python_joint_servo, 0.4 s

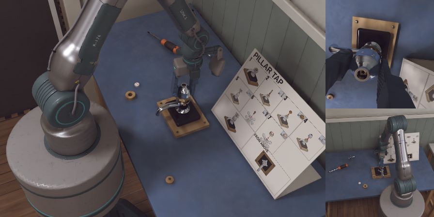R joints -11 31 122 0 27 109, 473 89 962, 0 0 -100, 99 -14 0, 50. Torso joints 270. Base. Camera 31 -766 2000, 23 60 -77, 93 -37 -1
arm.servo_j([-0.198, 0.534, 2.126, -0.002, 0.479, 1.906])
arm.gripper.move(0.050)
torso.move(0.270)
base.move(0.000, 0.000, 0.000)

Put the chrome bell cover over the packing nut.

arm.servo_j([-0.198, 0.553, 2.124, -0.002, 0.463, 1.907])
arm.gripper.move(0.040)
